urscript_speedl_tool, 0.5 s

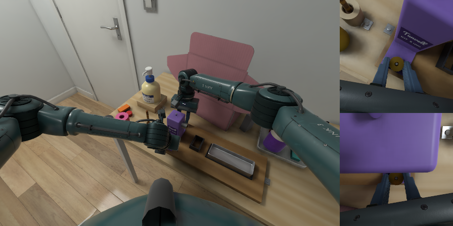R 59 494 451, -5 98 -18, -94 2 34, 26. L -11 493 332, 12 87 47, 97 1 -26, 27. Base. Head -3 44. Camera 536, 0 70 72, 100 0 0

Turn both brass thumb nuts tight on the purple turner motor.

speedl(in_tool([0.000, -0.002, 0.000, -0.29, 0.02, 1.45]), a=5) # right
rq_move(205) # right
speedl(in_tool([0.001, -0.006, 0.002, -0.71, 0.00, 1.26]), a=5) # left
rq_move(204) # left
set_base([0.000, 0.000, 0.000])
set_head([0.00, 0.00])
